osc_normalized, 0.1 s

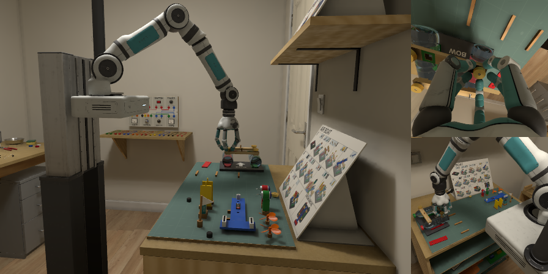R 538 248 981, 0 0 -100, -83 56 0, 33, tips 0 -25 146, 23 -8 146, 14 19 147, -15 20 146, -23 -8 147. Base. Camera 600 -1149 1245, -12 98 -15, 99 12 1

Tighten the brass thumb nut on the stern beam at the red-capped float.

[0.002, -0.002, -0.002, -0.001, 0.002, 0.313, 0.58, 0.000, 0.000, 0.000, 0.000, 0.000, 0.000, 0.000, 0.000, 0.000, 0.000, 0.000, 0.000, 0.000, 0.000, 0.000, 0.000, 0.000, 0.000]
